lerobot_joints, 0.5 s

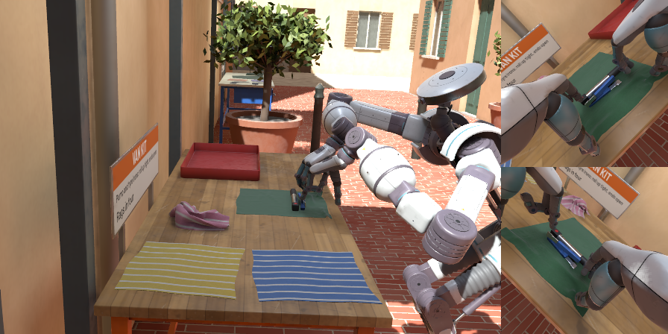R joints 137 39 -97 129 -122 76 -100, 642 8 891, 3 0 -100, 96 27 3, 43, tips 21 27 153, 30 90 155, 6 91 154. L joints 92 59 -42 134 59 -89 47, 640 200 909, 4 0 -100, -97 25 -4, 73, tips 21 6 153, 22 -119 156, 8 -55 93. Torso joints 270. Base. Camera 881 1900 1459, 0 -97 -26, -100 -2 4
{"right_j1.pos": 137.5, "right_j2.pos": 38.8, "right_j3.pos": -96.9, "right_j4.pos": 129.2, "right_j5.pos": -122.0, "right_j6.pos": 76.2, "right_j7.pos": -99.6, "right_grip.pos": 36, "right_thumb_x.pos": 21.4, "right_thumb_y.pos": 26.8, "right_thumb_z.pos": 153.0, "right_index_x.pos": 29.9, "right_index_y.pos": 89.8, "right_index_z.pos": 154.5, "right_middle_x.pos": 5.9, "right_middle_y.pos": 90.9, "right_middle_z.pos": 154.2, "left_j1.pos": 92.4, "left_j2.pos": 58.9, "left_j3.pos": -42.4, "left_j4.pos": 133.8, "left_j5.pos": 58.7, "left_j6.pos": -88.6, "left_j7.pos": 46.7, "left_grip.pos": 61, "left_thumb_x.pos": 21.5, "left_thumb_y.pos": 6.4, "left_thumb_z.pos": 153.4, "left_index_x.pos": 21.8, "left_index_y.pos": -118.6, "left_index_z.pos": 156.0, "left_middle_x.pos": 8.5, "left_middle_y.pos": -54.6, "left_middle_z.pos": 93.0, "t1.pos": 269.6, "forward.pos": 0.0, "left.pos": 0.0, "turn_left.pos": 0.0}

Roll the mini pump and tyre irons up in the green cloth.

{"right_j1.pos": 136.8, "right_j2.pos": 38.8, "right_j3.pos": -97.9, "right_j4.pos": 129.3, "right_j5.pos": -123.4, "right_j6.pos": 75.5, "right_j7.pos": -99.0, "right_grip.pos": 37, "right_thumb_x.pos": 21.1, "right_thumb_y.pos": 26.2, "right_thumb_z.pos": 153.2, "right_index_x.pos": 29.9, "right_index_y.pos": 89.9, "right_index_z.pos": 154.8, "right_middle_x.pos": 5.9, "right_middle_y.pos": 90.3, "right_middle_z.pos": 154.5, "left_j1.pos": 92.0, "left_j2.pos": 59.0, "left_j3.pos": -42.5, "left_j4.pos": 133.2, "left_j5.pos": 58.9, "left_j6.pos": -88.3, "left_j7.pos": 46.2, "left_grip.pos": 46, "left_thumb_x.pos": 21.6, "left_thumb_y.pos": -8.0, "left_thumb_z.pos": 153.4, "left_index_x.pos": 21.8, "left_index_y.pos": -109.2, "left_index_z.pos": 155.1, "left_middle_x.pos": 8.4, "left_middle_y.pos": -54.6, "left_middle_z.pos": 93.1, "t1.pos": 271.3, "forward.pos": 0.1, "left.pos": 0.0, "turn_left.pos": 0.0}
